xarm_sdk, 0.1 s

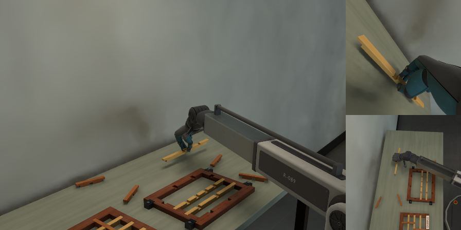R 882 -326 53, 2 -33 -94, 100 0 3, 9, tips 15 35 122, 24 59 122, 6 59 123, -8 29 66, -17 31 57. Base. Camera -145 821 687, 66 -69 -30, -72 -69 0
arm.set_servo_cartesian([882.1, -326.1, 52.6, 178.4, 19.4, 89.3])
arm.set_gripper_position(87)
arm.move_thumb(14.8, 34.5, 122.1)
arm.move_index(23.8, 58.8, 122.1)
arm.move_middle(6.3, 59.2, 122.6)
arm.move_ring(-8.3, 28.6, 65.8)
arm.move_little(-16.8, 31.1, 56.6)
base.move(0.0, 0.0, 0.0)

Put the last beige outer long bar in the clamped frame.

arm.set_servo_cartesian([855.2, -289.1, 67.5, 178.4, 19.4, 89.8])
arm.set_gripper_position(0)
arm.move_thumb(16.7, 47.3, 117.4)
arm.move_index(22.7, 52.8, 121.3)
arm.move_middle(5.7, 53.7, 120.7)
arm.move_ring(-8.3, 28.3, 63.3)
arm.move_little(-16.4, 31.2, 57.0)
